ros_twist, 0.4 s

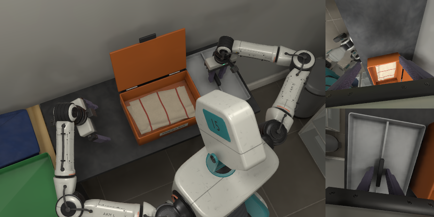R 428 -371 28, 0 0 -100, 27 96 0, 39. L 495 200 200, -2 -40 -92, 96 -27 10, 128. Base. Camera -89 434 1636, 31 -29 -91, -63 -78 4

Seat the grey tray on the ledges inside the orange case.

right_twist: {linear: {x: 0.000, y: 0.002, z: -0.005}, angular: {x: 0.01, y: -0.02, z: 0.00}}
right_gripper: {position: 0.000}
left_twist: {linear: {x: 0.000, y: 0.000, z: 0.000}, angular: {x: 0.00, y: 0.00, z: 0.00}}
left_gripper: {position: 0.128}
cmd_vel: {linear: {x: 0.000, y: 0.000}, angular: {z: 0.000}}
